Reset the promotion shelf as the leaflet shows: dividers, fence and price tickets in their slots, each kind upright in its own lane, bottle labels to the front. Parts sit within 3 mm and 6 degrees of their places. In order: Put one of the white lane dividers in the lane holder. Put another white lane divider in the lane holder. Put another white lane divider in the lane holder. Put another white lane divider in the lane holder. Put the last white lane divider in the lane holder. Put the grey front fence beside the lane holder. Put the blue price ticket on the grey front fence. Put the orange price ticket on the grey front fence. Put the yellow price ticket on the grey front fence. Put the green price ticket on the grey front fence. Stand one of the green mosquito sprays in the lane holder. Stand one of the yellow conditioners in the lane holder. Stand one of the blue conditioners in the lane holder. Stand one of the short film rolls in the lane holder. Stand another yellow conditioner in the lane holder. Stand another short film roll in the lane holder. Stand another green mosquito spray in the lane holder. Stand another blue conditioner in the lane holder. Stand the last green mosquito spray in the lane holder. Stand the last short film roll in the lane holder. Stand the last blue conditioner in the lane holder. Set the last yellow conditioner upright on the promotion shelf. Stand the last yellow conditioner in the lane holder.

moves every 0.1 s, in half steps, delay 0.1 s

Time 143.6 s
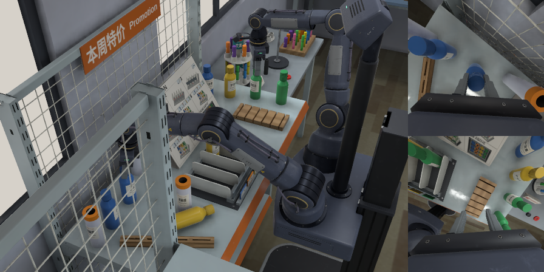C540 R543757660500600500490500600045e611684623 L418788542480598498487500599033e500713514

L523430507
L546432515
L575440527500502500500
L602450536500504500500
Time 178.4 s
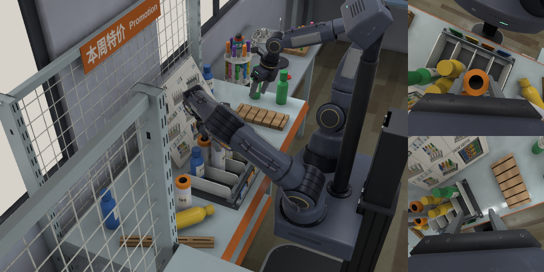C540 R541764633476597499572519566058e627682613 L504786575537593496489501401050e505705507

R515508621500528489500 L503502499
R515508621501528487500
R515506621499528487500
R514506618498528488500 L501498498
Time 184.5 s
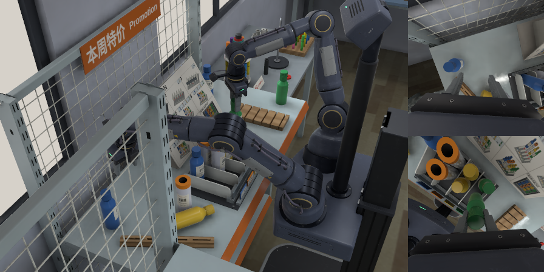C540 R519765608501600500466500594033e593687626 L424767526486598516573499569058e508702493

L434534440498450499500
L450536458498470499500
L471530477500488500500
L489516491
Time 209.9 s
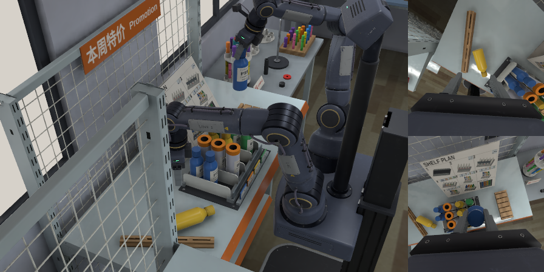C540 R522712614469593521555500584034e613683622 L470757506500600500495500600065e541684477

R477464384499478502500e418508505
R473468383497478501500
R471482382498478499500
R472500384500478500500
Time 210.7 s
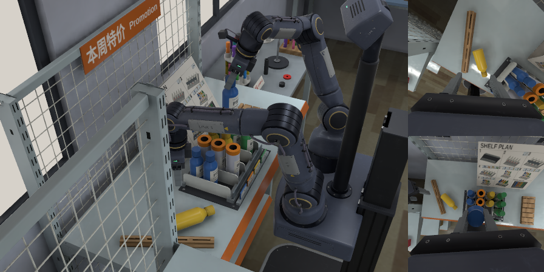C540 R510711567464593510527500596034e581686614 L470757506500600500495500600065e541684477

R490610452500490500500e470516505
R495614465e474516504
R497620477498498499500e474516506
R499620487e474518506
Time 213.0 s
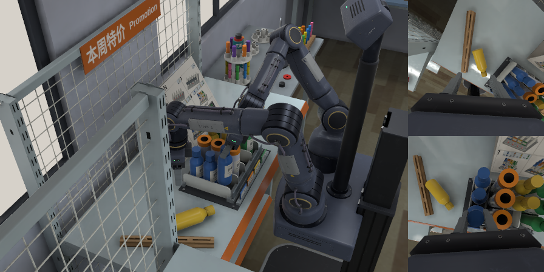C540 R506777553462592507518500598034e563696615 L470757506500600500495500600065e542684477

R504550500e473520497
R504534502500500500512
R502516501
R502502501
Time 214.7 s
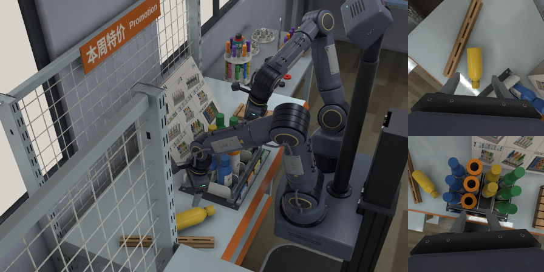C540 R526763576470595505518500598046e596687628 L479788512477597505467487594074e545683476

R549478596498500490500 L519568512505486515500
R552476604498500488500 L516550509502492510500
R556474606500500489500 L511530505
R557472608500500489500
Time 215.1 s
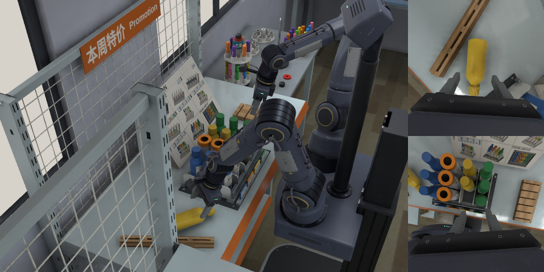C540 R537758598477597504518501598046e624682614 L484804515466594505459480589074e537684483

R555472607498500488500
R556474610498500488500
R558474611500500489500
R556474610500500489500
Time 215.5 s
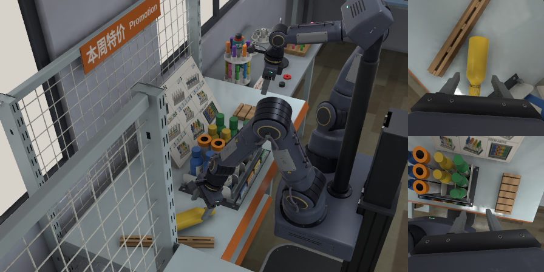C540 R549752622484599502518501598046e632680600 L484805515465594505458480589074e536684484

R557474613500500489500 L503500499
R557474613499500487500
R556474610499500487500
R556476610500500489500
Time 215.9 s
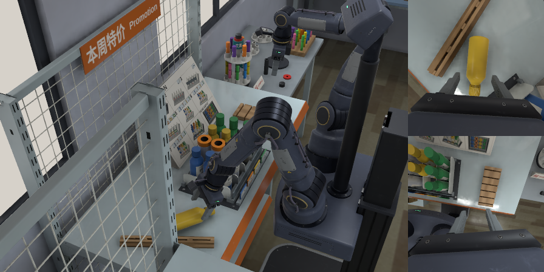C540 R561746646492600501518501598046e630680602 L484805515465594505458480589074e536684485

R553478607500500489500
R551480601499500491500
R542486582500500494500
R531490561
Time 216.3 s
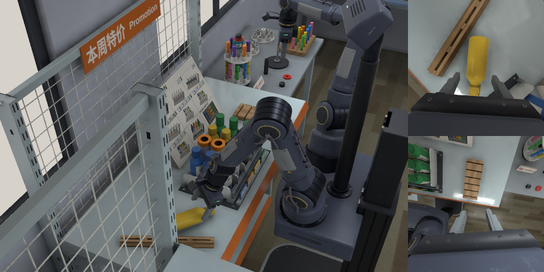C540 R572740669498600499518501598046e625681611 L484805515465594505458480589074e536684485

R518496534 L501498498
R510498513
hold
R501498498
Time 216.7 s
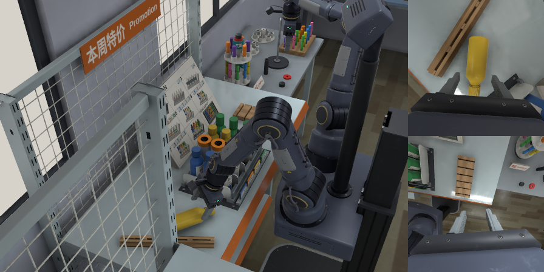C540 R576739678500600500518500598046e623682615 L484805515465594504458480589074e536684485

hold
hold
hold
R500500496 L502500496
hold
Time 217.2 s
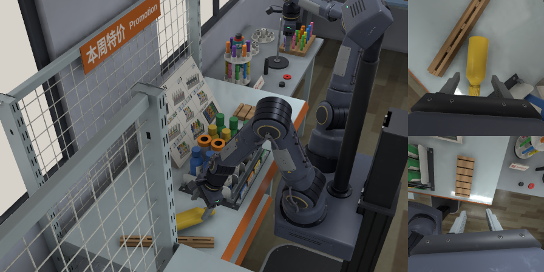C540 R576739678500600500518500598046e623682615 L484805515465594504458480589074e536684485

hold
L501502498
L492516499
L483530499
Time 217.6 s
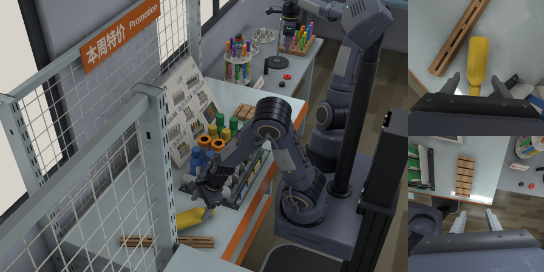C540 R576739678500600500518500598046e623682615 L484806515465594504458480589074e535684485

L484536502
L487534501
L489530500
L490530498e473514545
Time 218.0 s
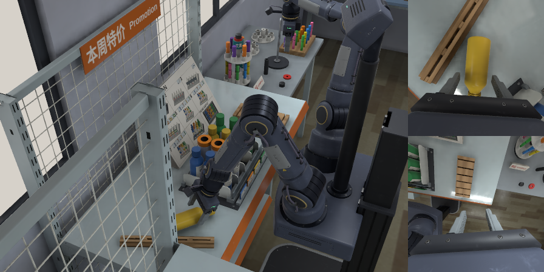C540 R576739678500600500518500598046e623682615 L481812515466594504458480589074e527687492

L494518500e483510530
Le494504508
hold
L503498499499500502460
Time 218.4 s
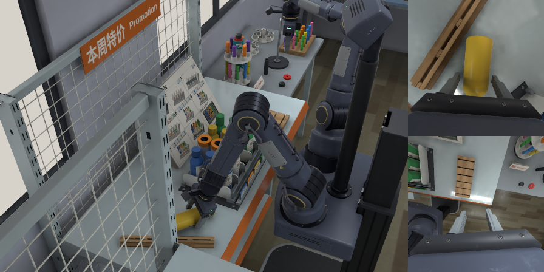C540 R576739678500600500518500598046e623682615 L479817515465594504458480589074e523689498

L503500499499500502460
L501500498500498500460
L501498498500498500460
L501498498500500500460
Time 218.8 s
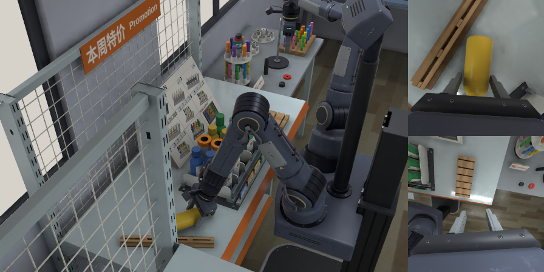C540 R576739678500600500518500598046e623682615 L479817515465594504458480588058e523690498

L501498498502500501490
L503498499502500501490
L503498499500500500490
hold
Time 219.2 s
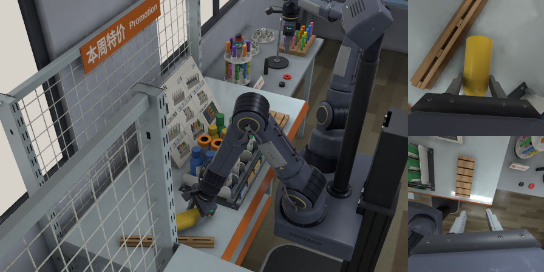C540 R576739678500600500518500598046e623682615 L479817515465593505458480588057e523690497

R503498499
hold
hold
hold
L501482498
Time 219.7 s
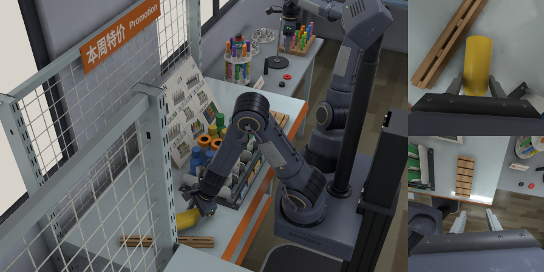C540 R576739678500600500518500598046e623682615 L479817515465594504458480588057e523689498

L501464498
L503460499502498496500
L505468498505492487500
L505476498511484479500
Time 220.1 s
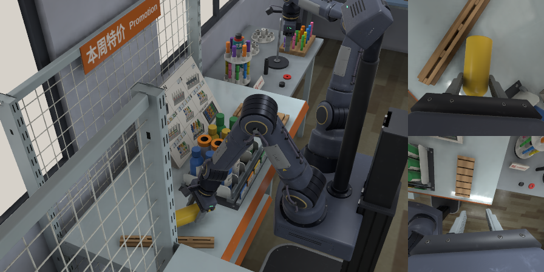C540 R576739678500600500518500598046e623682615 L479811515467594504456481587057e528687492

L508482501514480471500
L511484505518478466500
L510482506521476465500
L508482506524476464500
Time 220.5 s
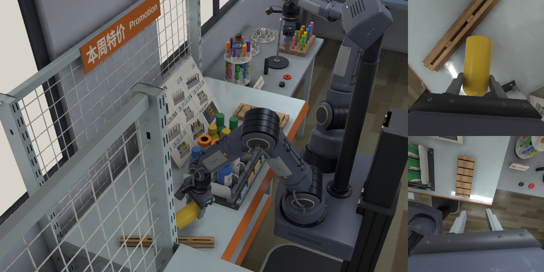C540 R576739678500600500518500598046e623682615 L481807516489599512438483577057e528689480

L510482506527476466500
L510480508528476468500
L508480508528476468500
L507478509530478469500
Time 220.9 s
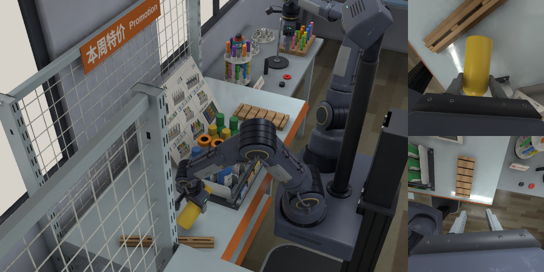C540 R576739678500600500518500598046e623682615 L482803518510594532421488561057e526692473

L505478509531478472500
L506478511533478473500
L506478511536478476500e489524465
L505478513538478477500
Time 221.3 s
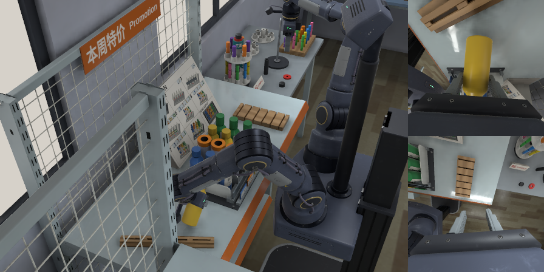C540 R576739678500600500518500598046e623682615 L483799520521582553412493546057e523697468

L505478515537478479500
L506478518538478481500
L506478516539480484500
L506480516538480486500
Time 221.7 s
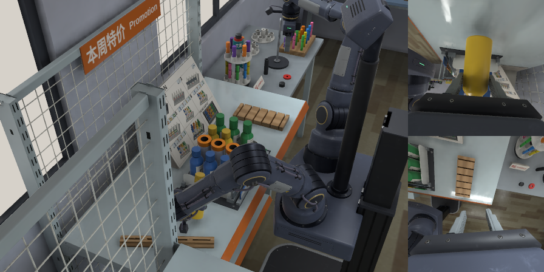C540 R576739678500600500518500598046e623682615 L484795523522559578404497529057e521702460

L505486515538482488500
L502502510532486492500
L502512505521490496500
L502508501510494498500
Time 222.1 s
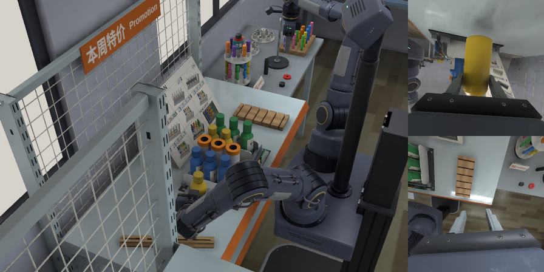C540 R576739678500600500518500598046e623682615 L484793527514532594401500515057e518710453

hold
hold
L502514501498502499500
L500530500
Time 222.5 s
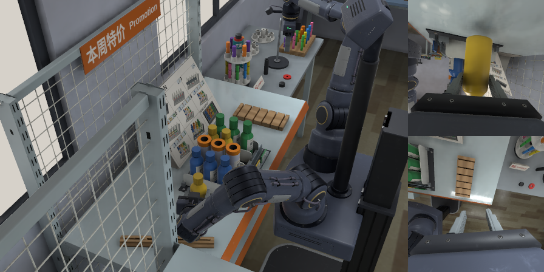C540 R576739678500600500518500598046e623682615 L484795527512529595401500513057e517712452

L500532500
L500522500500500500518
L503512499
L503504499
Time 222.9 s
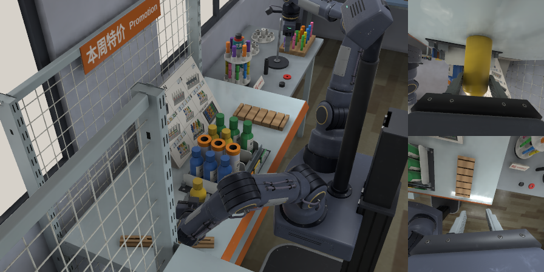C540 R576739678500600500518500598046e623682615 L484800527513530595401501514057e514717451

hold
hold
hold
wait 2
L498490473
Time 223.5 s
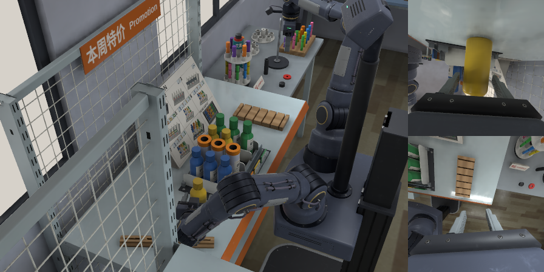C540 R576739678500600500518500598046e623682615 L484801527513530594401501514075e513718451

L494480446496500500483
L490468424478498502500
L489458422457496504500
L492442440441496506500
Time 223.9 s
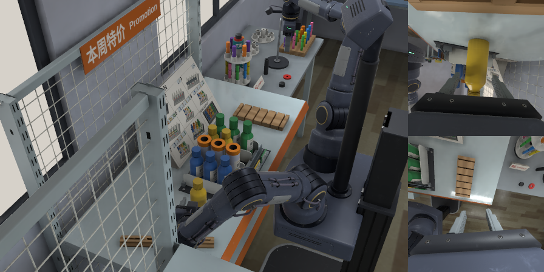C540 R576739677500600500518500598046e623682615 L483797517513537592401502513075e518711451

L498430469432496506500
L503422497428494507500
L508420518428494507500
L510428534429496505500
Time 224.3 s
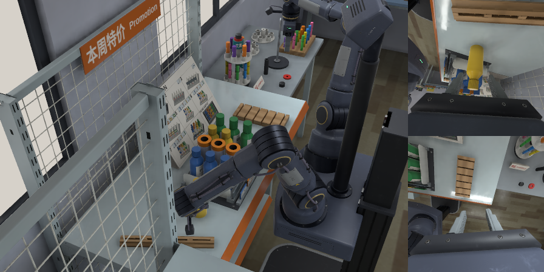C540 R576739678500600500518500598046e623682615 L481785508508571570400502509058e538689466

L509440545430496506500
L508474549438494504500
L508506549446494504500
L507524540464496504500e444514514
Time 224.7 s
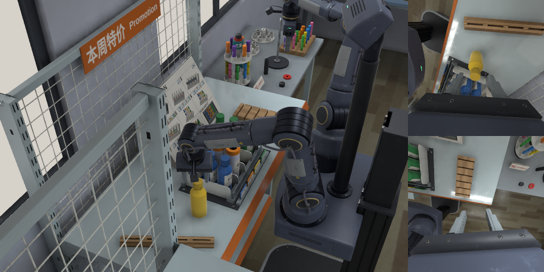C540 R576739678500600500518500598046e623682615 L483771518502598519400501504058e546684473

L507526529480498502500e456514512
L505516513491498501500
hold
hold
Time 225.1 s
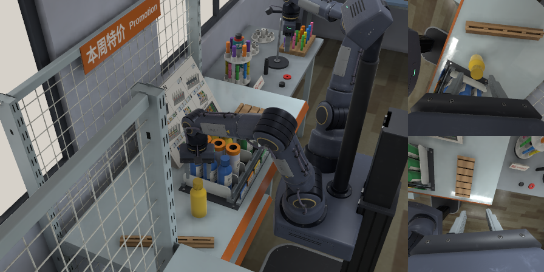C540 R576739678500600500518500598046e623682615 L484776525500600500400500502058e537686476

hold
L499526497
L497550497
L498554499
